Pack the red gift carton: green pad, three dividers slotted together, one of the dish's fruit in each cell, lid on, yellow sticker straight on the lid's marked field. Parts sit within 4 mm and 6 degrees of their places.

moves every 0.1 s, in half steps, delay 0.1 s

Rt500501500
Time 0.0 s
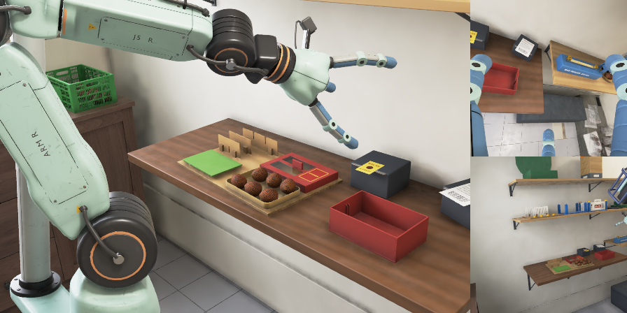C524 R547563461582548532538497407142t500418647i571541647m429541647e413516422

Rt500503500
Rt500521506
Rt500530507
Rt500530506
Rt500530502
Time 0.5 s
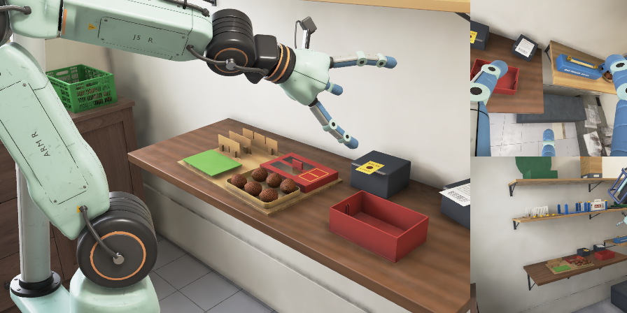C524 R547563461582548532538497407129t500445653i571541647m429541647e413516422

Rt500530499
Rt500530497
Rt500530493
Rt500530489
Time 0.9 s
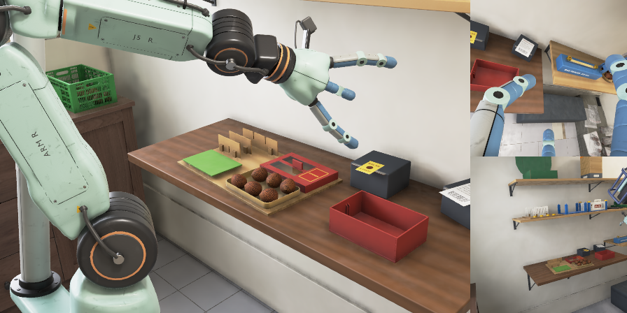C524 R547563461582548532538497407105t500481651i571541647m429541647e413516422

Rt500524488
Rt500518488
Rt500510492
Rt500505495
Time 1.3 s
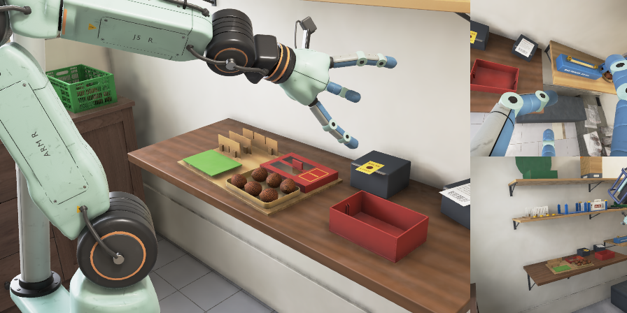C524 R547563461582548532538497407097t500506638i571541647m429541647e413516422

R500506500
R500520500t500500499e500516502
R500538500e500532502
R500548500e501540504
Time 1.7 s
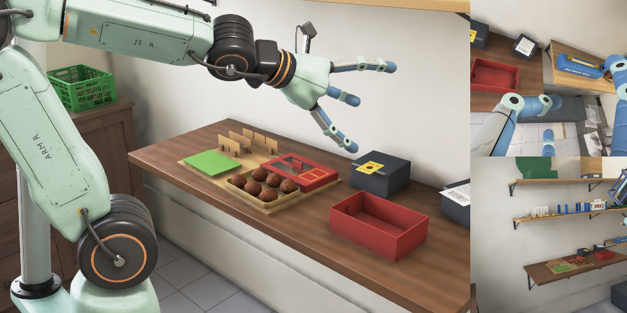C524 R547566462582548532538497407099t500509635i571541647m429541647e413517422

R500546500e501540504
R500544500e499540506
R500534500e495542507
R500514500e494534508
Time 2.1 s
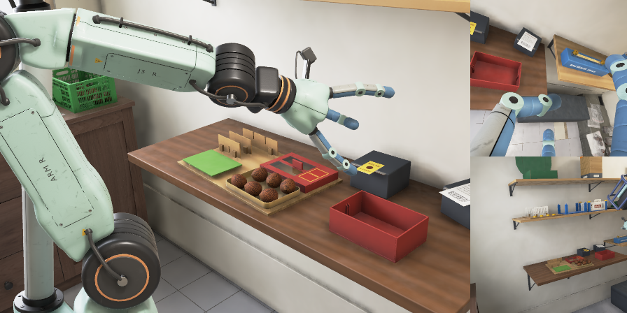C524 R547576461582548532538497407099t500509635i571541647m429541647e413526423

R500502498
hold
hold
hold
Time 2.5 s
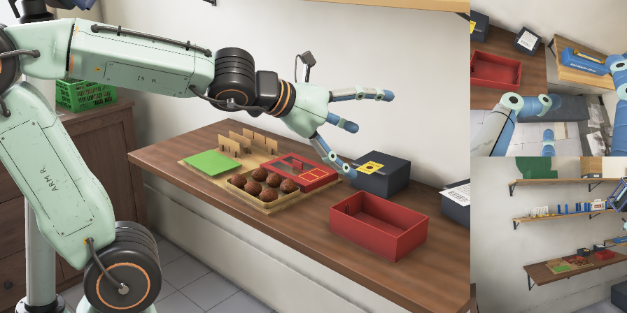C524 R547577461582548532538497407099t500509635i571541647m429541647e412530424

hold
B500502500
B502505500
B503510500
B504514500
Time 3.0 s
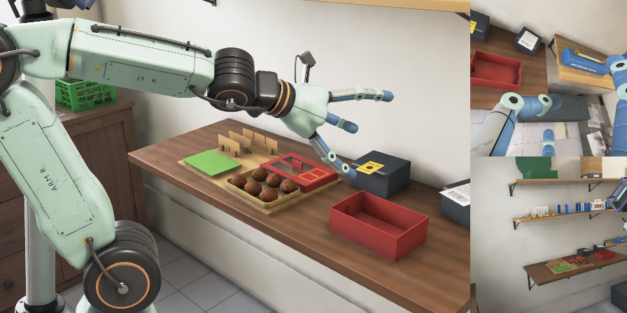C524 R546577462582548532538497407099t500509635i571541647m429541647e412530425

B505518500
B507522500
B508526500
B508529500
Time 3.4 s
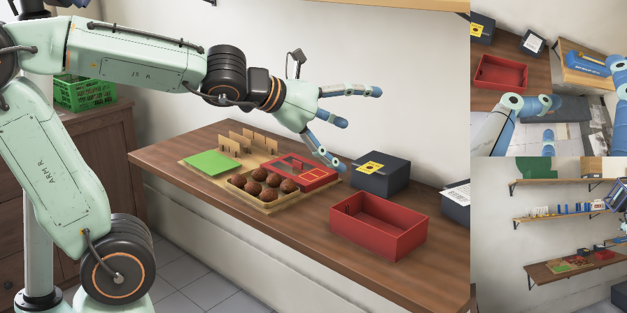C524 R543577469582548532538497407099t500509635i571541647m429541647e409530432

R498500502 B509531500
B510534499
B510535499
B510537500
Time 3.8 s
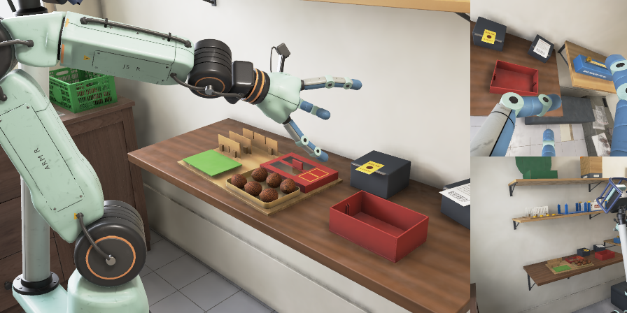C524 R537577482582548532538497407099t500509635i571541647m429541647e403530444

B511538500
B511539500
B511537500
B511537500
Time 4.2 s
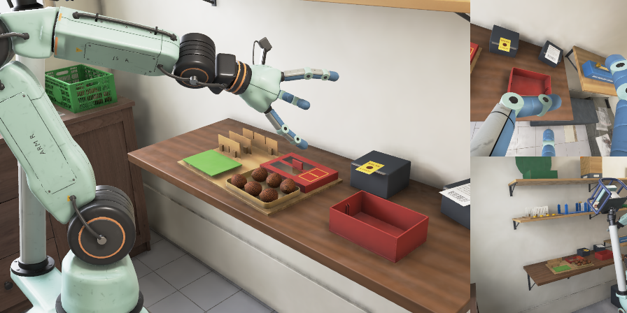C524 R529577499582548532538497407099t500509635i571541647m429541647e394530464

B510535500
B510534500
B509531500
B508527499
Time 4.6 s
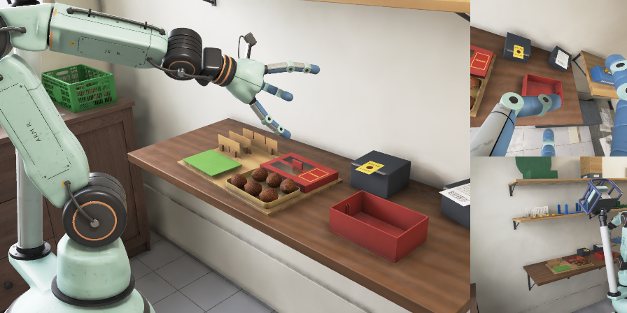C524 R522577514582548532538497407099t500509635i571541647m429541647e387530478

B507525500
B506522500
B505518500
B504513500
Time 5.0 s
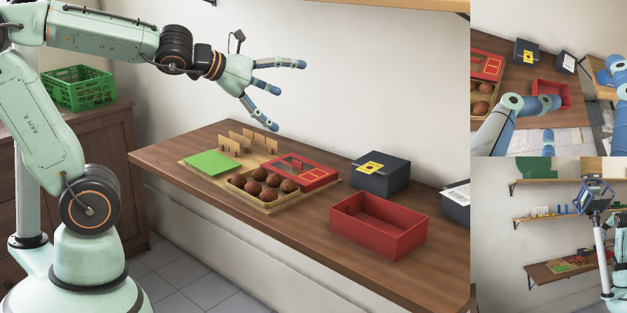C524 R518577523582548532538497407099t500509635i571541647m429541647e384530485

B503509500
hold
hold
hold
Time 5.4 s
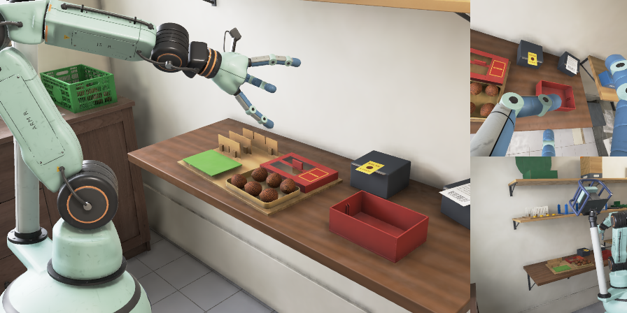C524 R516577527582548532538497407099t500509635i571541647m429541647e382530489

hold
hold
R497504507494492499500
R495510513487484499500
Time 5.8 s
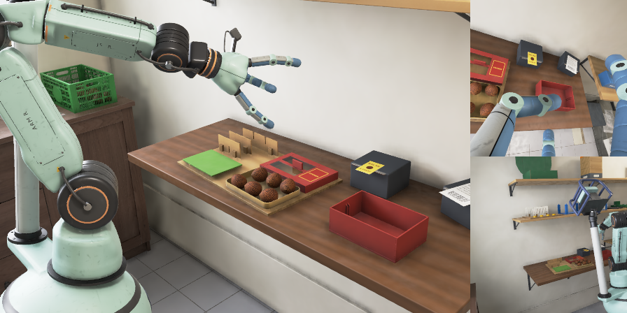C524 R516577526582548532538496408099t500509635i571541647m429541647e382530489

R492514518482478500500
R489516523478474501500
R489516525475472499500
R490516527475470499500
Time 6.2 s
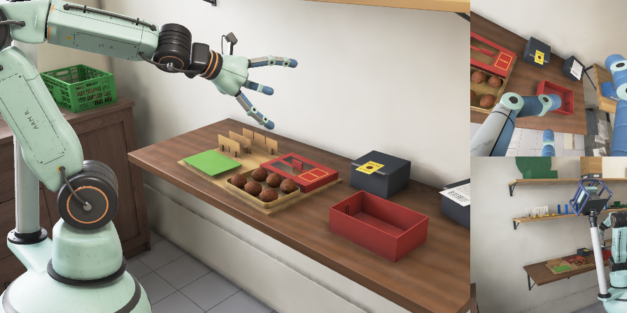C524 R515580530577552537551485415099t500509635i571541647m429541647e383530489

R490518527475470499500
R489518525475472499500
R489518525475470499500
R489518525477470499500
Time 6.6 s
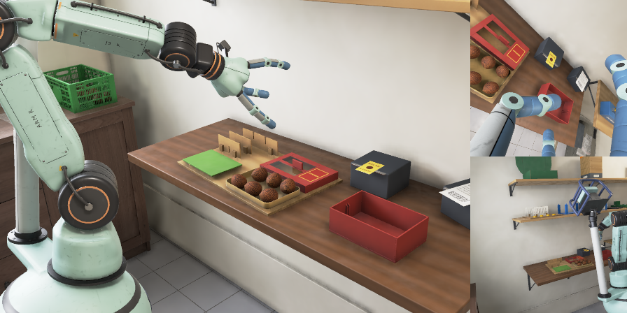C524 R512584536569559543568470433099t500509635i571541647m429541647e387528488

R490518527477470499500
R490518527477470499500
R490518527477470499500
R490520527477468499500
